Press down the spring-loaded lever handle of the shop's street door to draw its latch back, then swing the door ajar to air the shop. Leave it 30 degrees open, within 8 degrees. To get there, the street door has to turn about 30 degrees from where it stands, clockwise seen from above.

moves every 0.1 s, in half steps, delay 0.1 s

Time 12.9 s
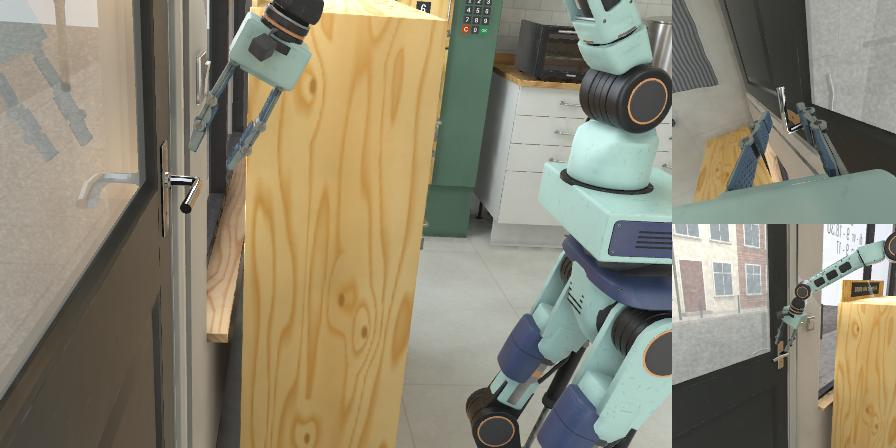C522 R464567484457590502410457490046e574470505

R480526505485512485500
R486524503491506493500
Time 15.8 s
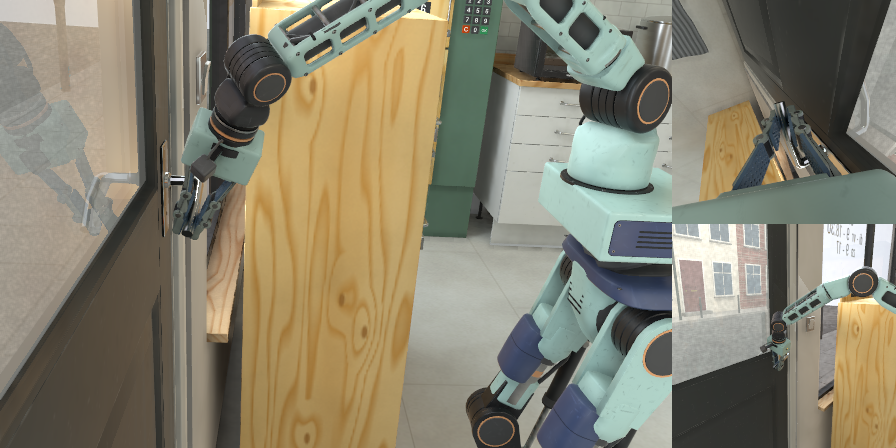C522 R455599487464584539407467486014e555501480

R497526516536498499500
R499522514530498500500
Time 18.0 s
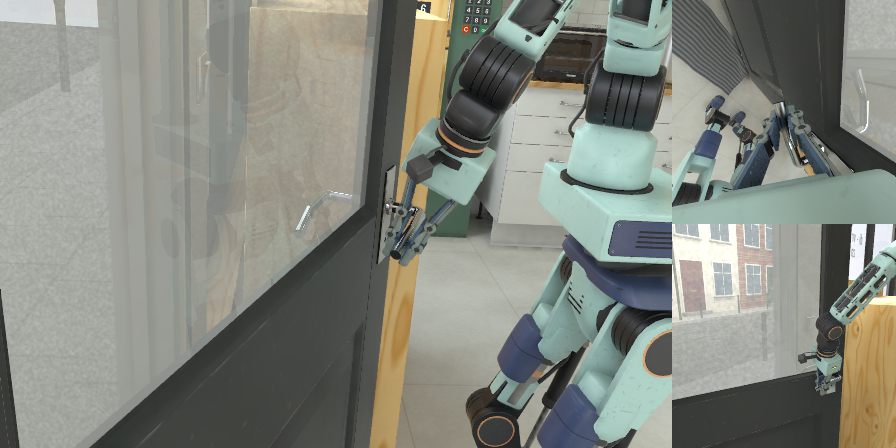C522 R534593464474592529414464536014e602466479

R557486462479506508500
R540488473483504507500
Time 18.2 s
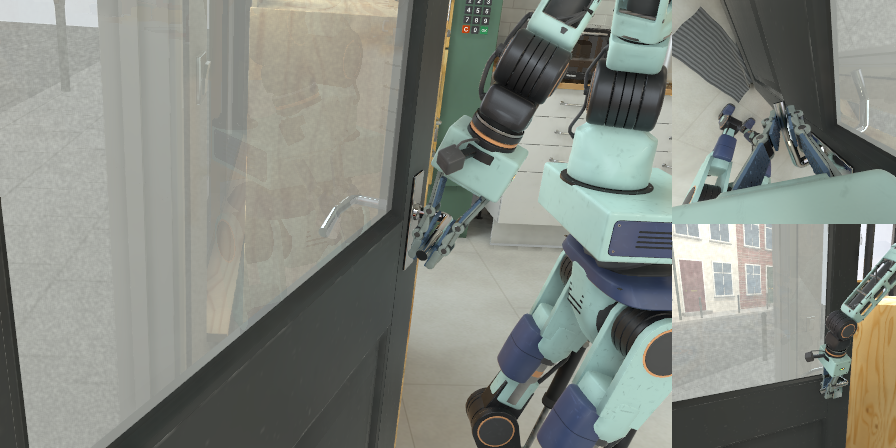C522 R543591458472593522418465544014e609462485

R527492482486500505500
R515496489492498501500
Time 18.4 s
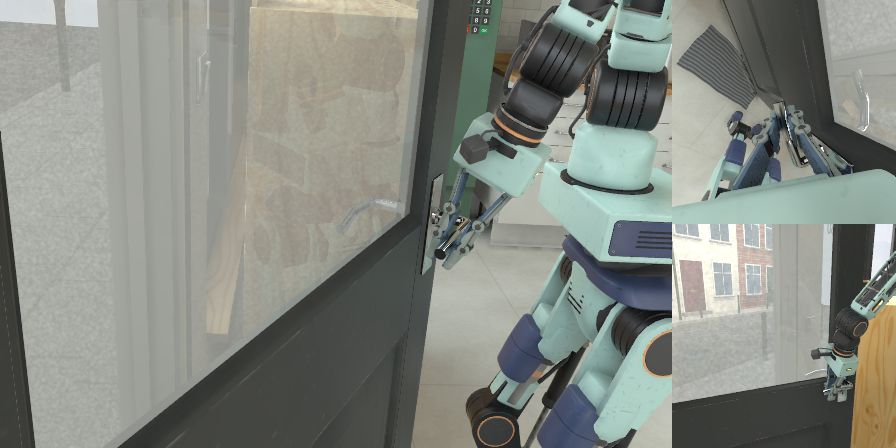C522 R547590456469594517420465548014e611460488

hold
hold
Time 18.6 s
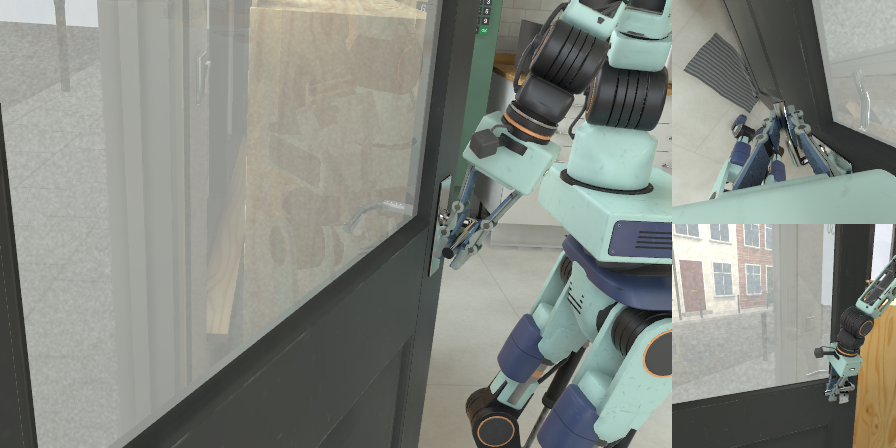C522 R548589455469594515420466550014e612460488

hold
R502500498500496500532
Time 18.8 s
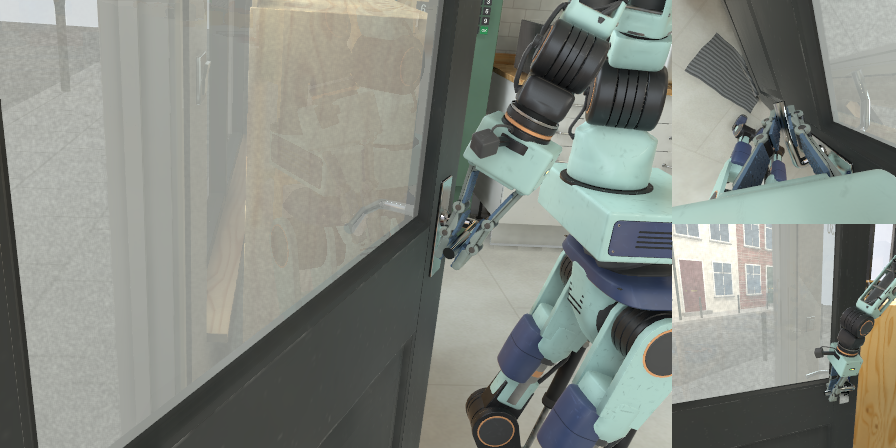C522 R548589455469594515420466550014e612460488

hold
hold
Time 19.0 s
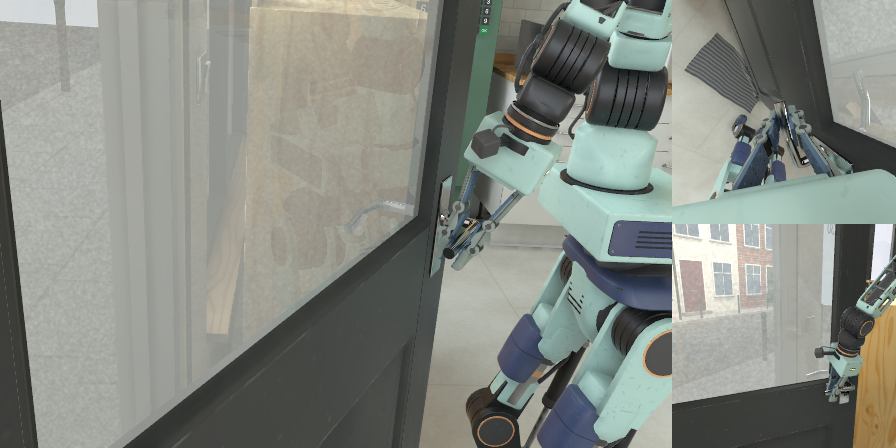C522 R548589455469594515420465549025e612460488

hold
hold
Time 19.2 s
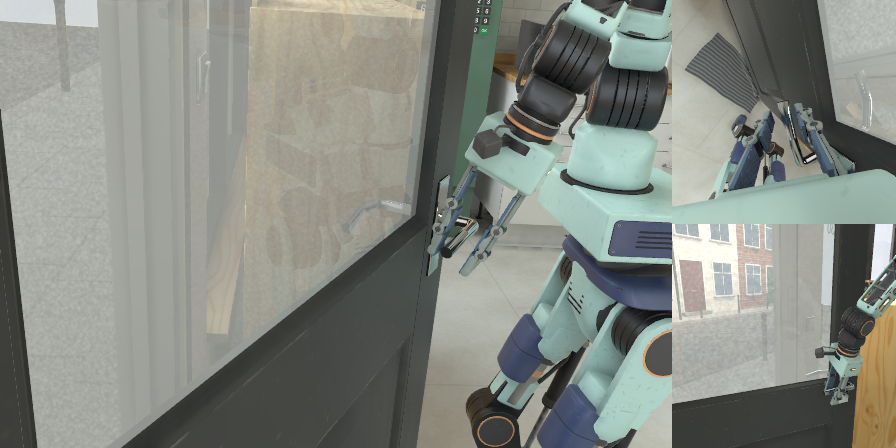C522 R548589455469594515420466548045e612460488

hold
R500494496498500498500
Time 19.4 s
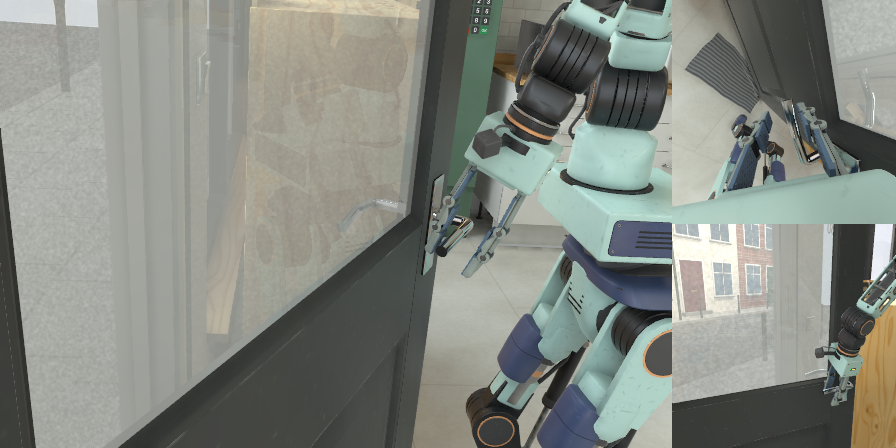C522 R548589455469594515419466548046e612460488

R499484490498498496500
R502470470495494492500
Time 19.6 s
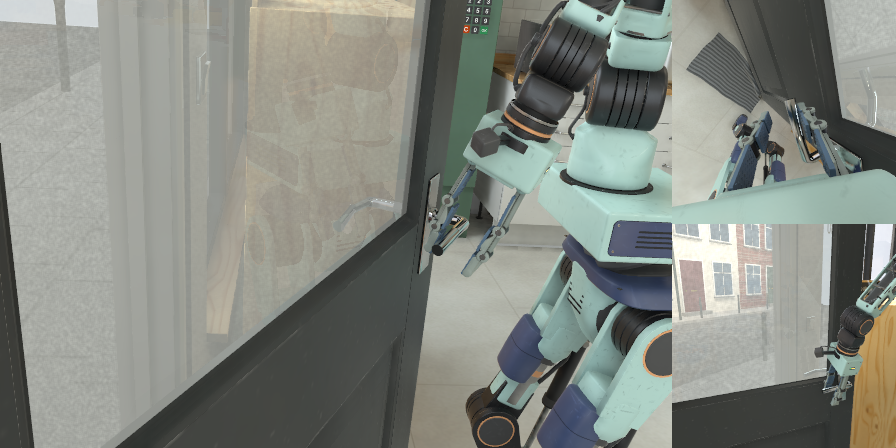C522 R548588454470594514419467548046e612460490

R500460450493490488500
R499456428491488487538
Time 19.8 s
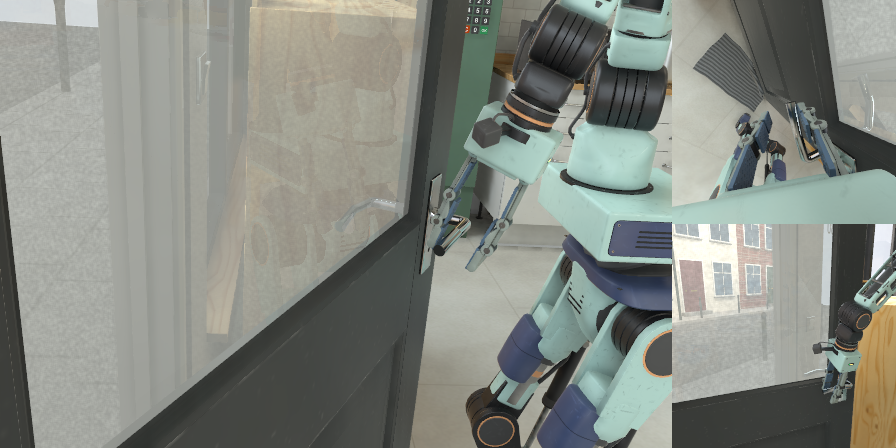C522 R548584449474596510416472546046e611459491

R502462420493490484500e490508479
R508474417495490486500
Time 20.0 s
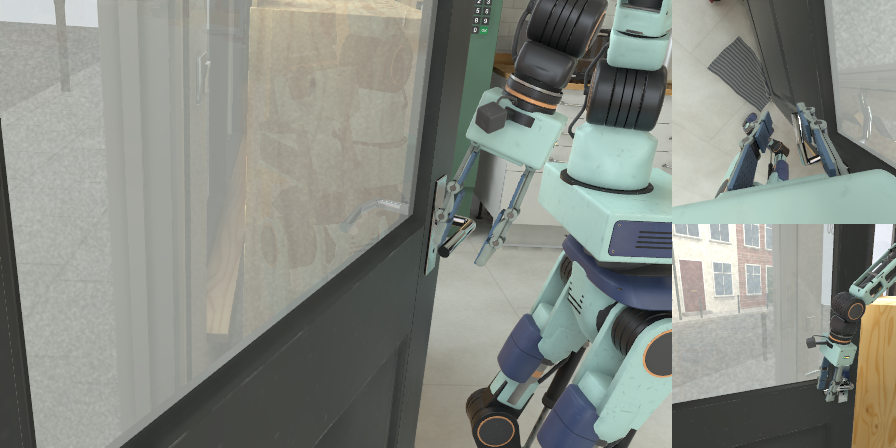C522 R548579440479597506413478543052e610460490

R512484419495490488500
R513492435495494490500
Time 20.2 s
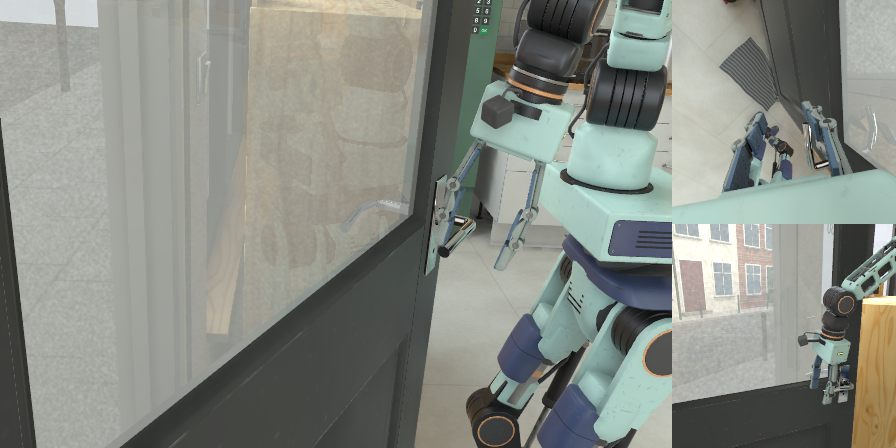C522 R550577431483598504410483540077e609462486

R511496457496496494500
R508498477
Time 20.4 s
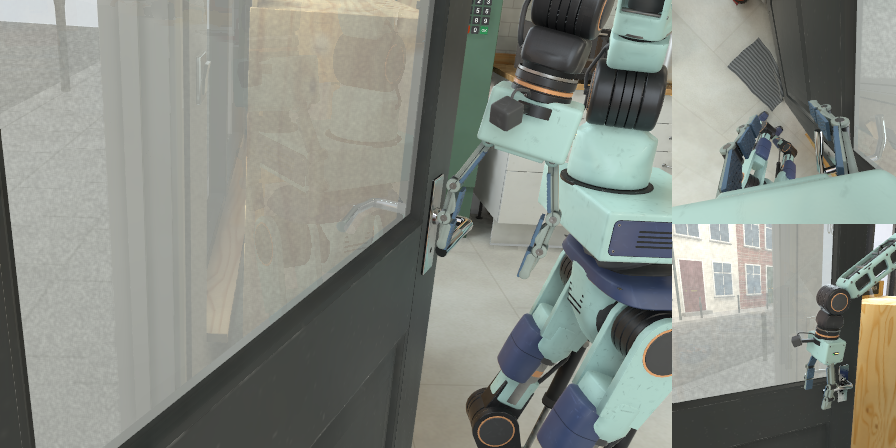C522 R551577427485599503409485539084e608462484

R503498492
hold
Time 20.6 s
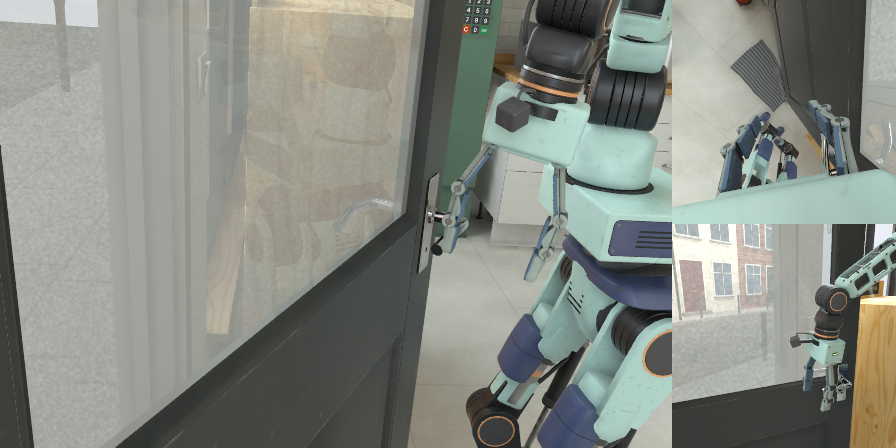C522 R551577425485599502409486539084e608463483

hold
hold
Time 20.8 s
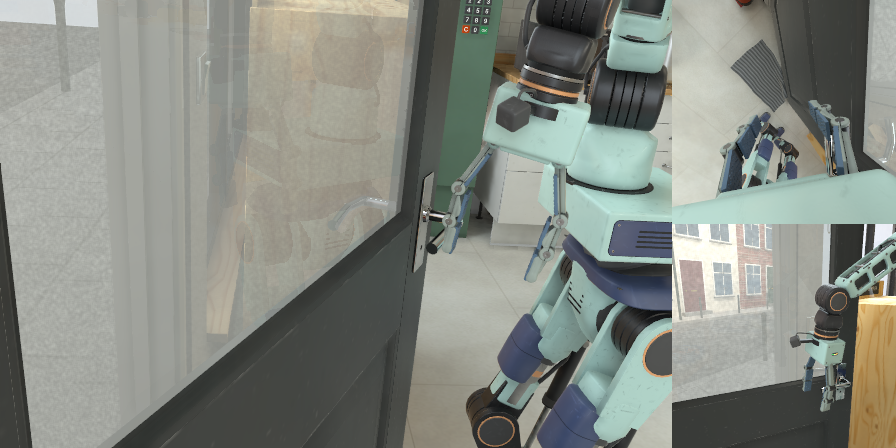C522 R551577425485599502409486539084e608463483

hold
hold
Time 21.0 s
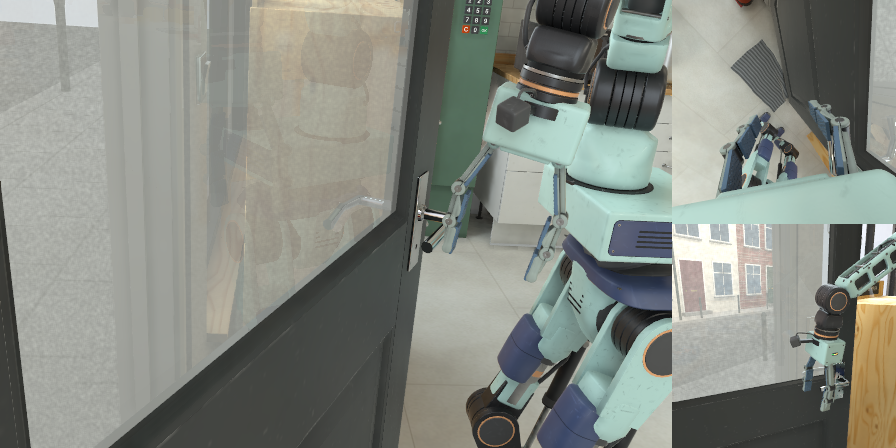C522 R551577425485599502409486539084e608463483

hold
hold
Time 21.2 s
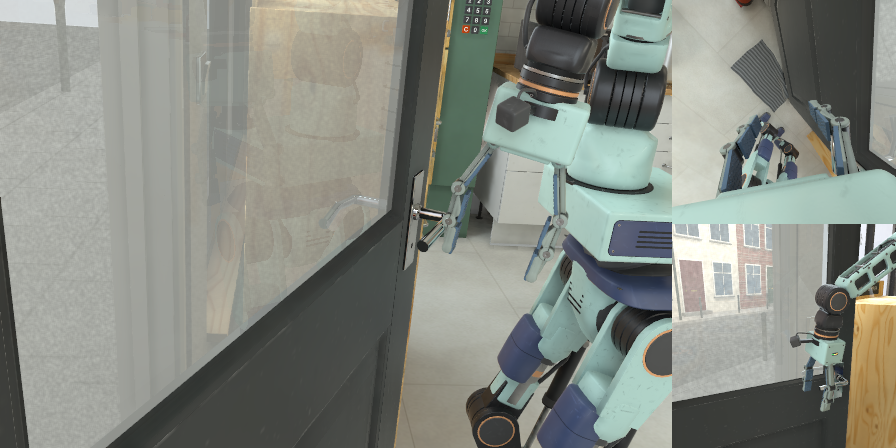C522 R551577425485599502409486539084e608463483

hold
hold
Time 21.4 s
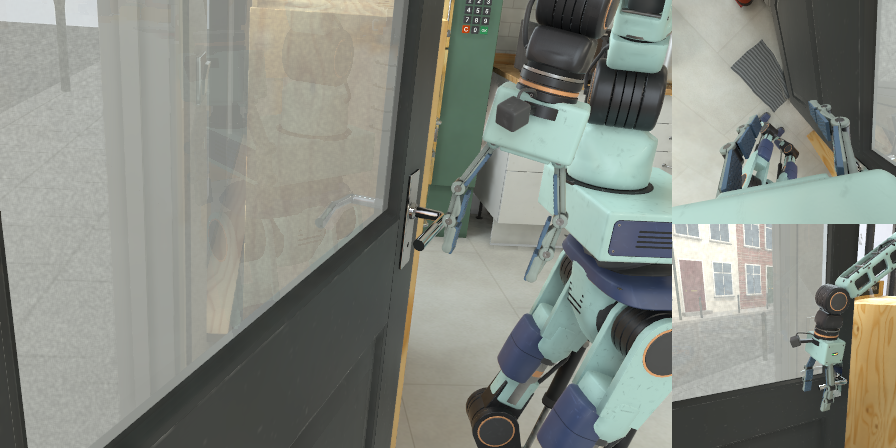C522 R551577425485599502409486539084e608463483

hold
hold
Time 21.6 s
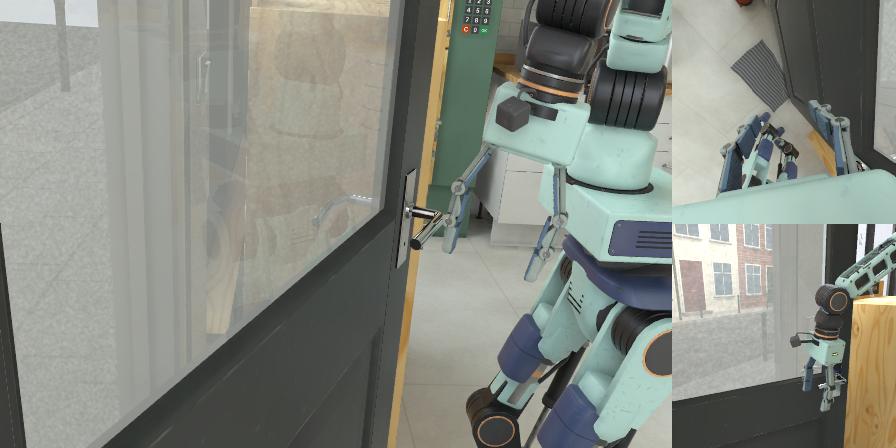C522 R551577425485599502409486539084e608463483

hold
hold
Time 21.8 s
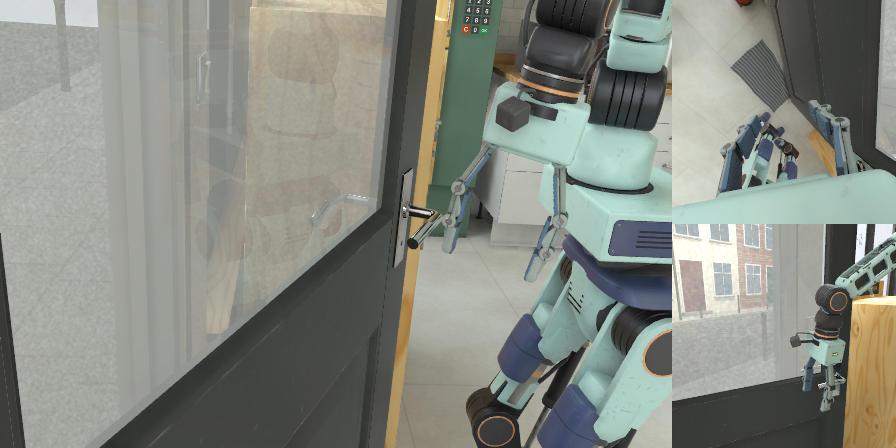C522 R551577425485599502409486539084e608463483

hold
hold
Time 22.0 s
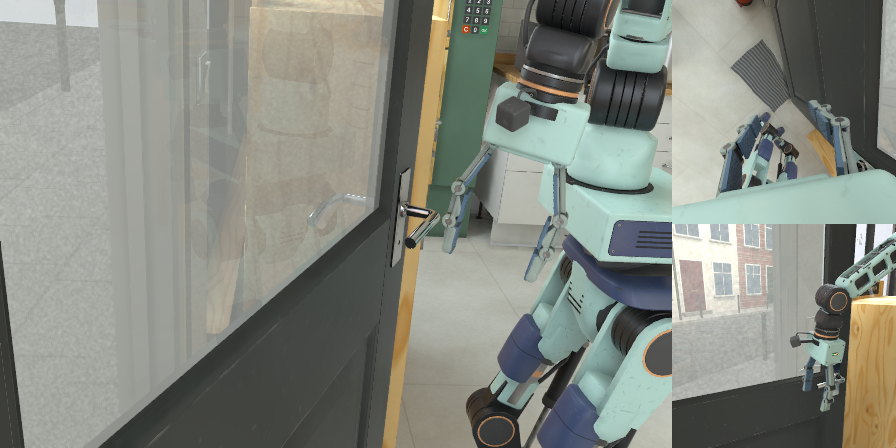C522 R551577425485599502409486539084e608463483

hold
hold
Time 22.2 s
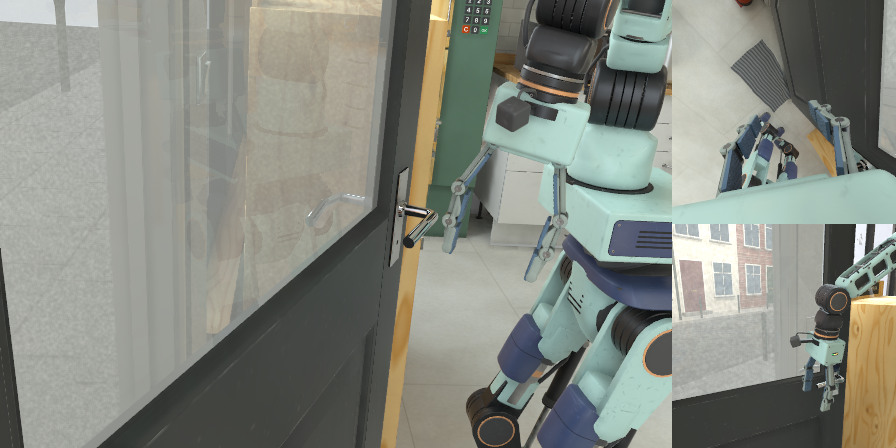C522 R551577425485599502409486539084e608463483

hold
hold
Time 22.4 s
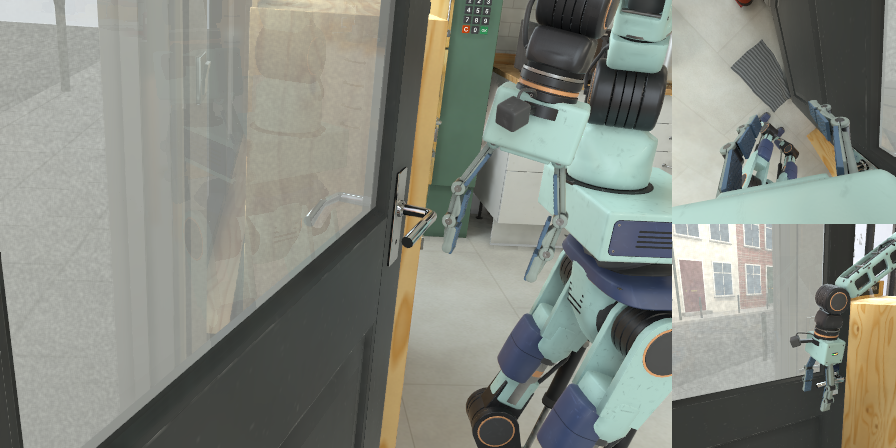C522 R551577425485599502409486539084e608463483

hold
hold
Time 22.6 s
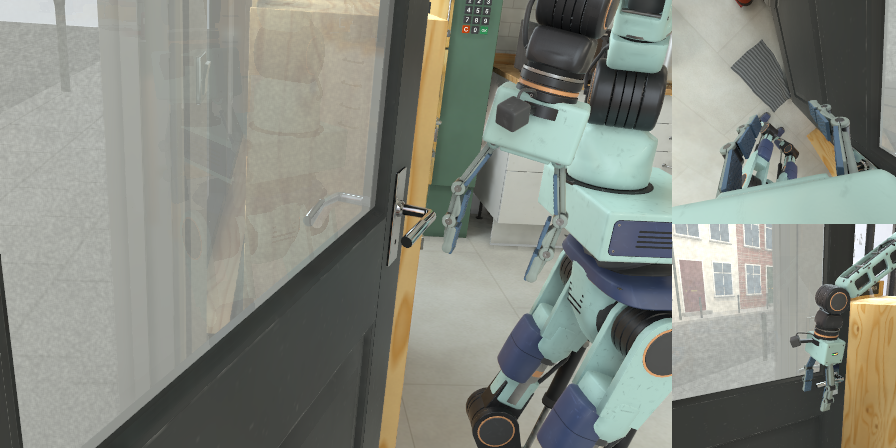C522 R551577425485599502409486539084e608463483

hold
hold
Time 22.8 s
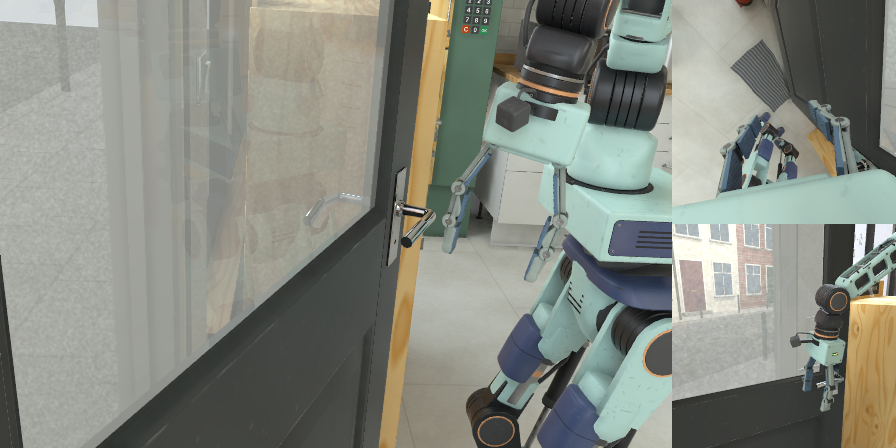C522 R551577425485599502409486539084e608463483

hold
hold
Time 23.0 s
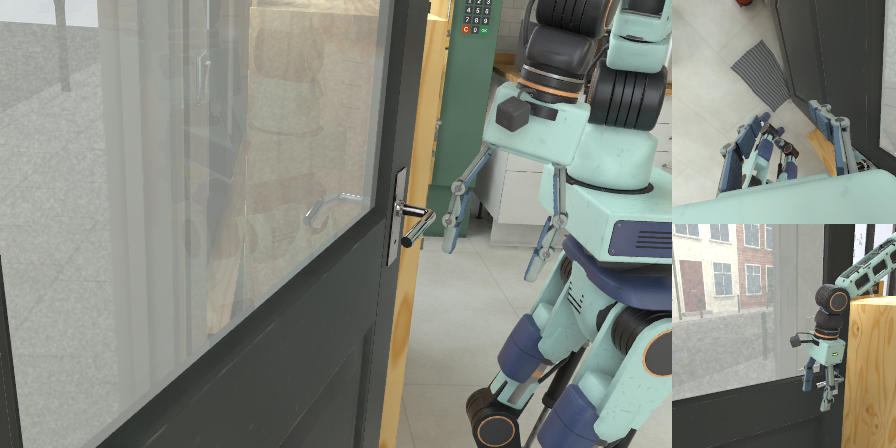C522 R551577425485599502409486539084e608463483

hold
hold
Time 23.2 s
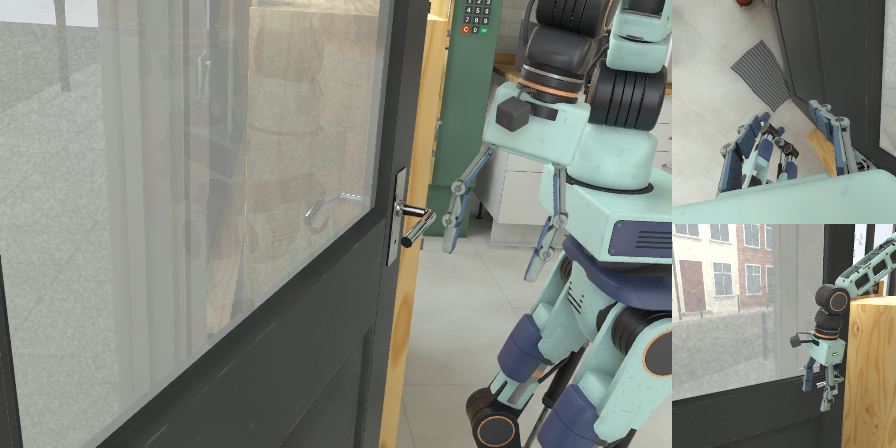C522 R551577425485599502409486539084e608463483

done
